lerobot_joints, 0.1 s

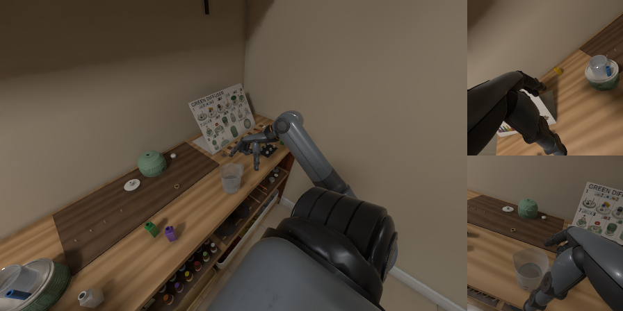R joints -25 38 44 131 80 -86 9, 373 -435 173, 1 42 -91, 100 -2 0, 71, tips 17 -12 122, 29 105 124, 6 44 76, -13 40 67. L joints -6 57 37 135 67 -99 20, 426 428 292, 0 1 -100, -100 0 0, 96, tips 17 13 122, 29 -106 123, 6 -107 125, -18 -107 121. Torso joints 704. Base. Head -49 42. Camera 105 -63 606, 49 -56 -67, -75 -66 0
{"right_j1.pos": -24.6, "right_j2.pos": 38.1, "right_j3.pos": 43.8, "right_j4.pos": 130.9, "right_j5.pos": 79.8, "right_j6.pos": -85.8, "right_j7.pos": 9.3, "right_grip.pos": 74, "right_thumb_x.pos": 16.8, "right_thumb_y.pos": -12.5, "right_thumb_z.pos": 122.0, "right_index_x.pos": 29.0, "right_index_y.pos": 105.5, "right_index_z.pos": 123.7, "right_middle_x.pos": 5.6, "right_middle_y.pos": 44.3, "right_middle_z.pos": 75.6, "right_ring_x.pos": -13.1, "right_ring_y.pos": 40.0, "right_ring_z.pos": 66.6, "left_j1.pos": -5.8, "left_j2.pos": 57.0, "left_j3.pos": 37.0, "left_j4.pos": 134.7, "left_j5.pos": 66.6, "left_j6.pos": -99.4, "left_j7.pos": 19.7, "left_grip.pos": 100, "left_thumb_x.pos": 16.9, "left_thumb_y.pos": 12.7, "left_thumb_z.pos": 121.9, "left_index_x.pos": 29.1, "left_index_y.pos": -106.0, "left_index_z.pos": 123.5, "left_middle_x.pos": 5.6, "left_middle_y.pos": -106.9, "left_middle_z.pos": 124.6, "left_ring_x.pos": -18.0, "left_ring_y.pos": -107.0, "left_ring_z.pos": 121.0, "t1.pos": 703.8, "forward.pos": 0.0, "left.pos": 0.0, "turn_left.pos": 0.0, "pan.pos": -48.9, "tilt.pos": 41.8}

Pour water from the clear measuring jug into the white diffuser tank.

{"right_j1.pos": -25.0, "right_j2.pos": 37.3, "right_j3.pos": 42.8, "right_j4.pos": 130.4, "right_j5.pos": 79.3, "right_j6.pos": -85.2, "right_j7.pos": 8.2, "right_grip.pos": 74, "right_thumb_x.pos": 16.7, "right_thumb_y.pos": -12.7, "right_thumb_z.pos": 122.5, "right_index_x.pos": 29.1, "right_index_y.pos": 105.8, "right_index_z.pos": 123.8, "right_middle_x.pos": 5.6, "right_middle_y.pos": 44.3, "right_middle_z.pos": 76.2, "right_ring_x.pos": -13.3, "right_ring_y.pos": 39.9, "right_ring_z.pos": 66.1, "left_j1.pos": -5.8, "left_j2.pos": 57.0, "left_j3.pos": 37.0, "left_j4.pos": 134.8, "left_j5.pos": 66.6, "left_j6.pos": -99.4, "left_j7.pos": 19.7, "left_grip.pos": 100, "left_thumb_x.pos": 16.9, "left_thumb_y.pos": 12.7, "left_thumb_z.pos": 121.9, "left_index_x.pos": 29.1, "left_index_y.pos": -106.0, "left_index_z.pos": 123.5, "left_middle_x.pos": 5.6, "left_middle_y.pos": -106.9, "left_middle_z.pos": 124.6, "left_ring_x.pos": -18.0, "left_ring_y.pos": -107.0, "left_ring_z.pos": 121.0, "t1.pos": 703.8, "forward.pos": 0.0, "left.pos": 0.0, "turn_left.pos": 0.0, "pan.pos": -48.8, "tilt.pos": 41.7}
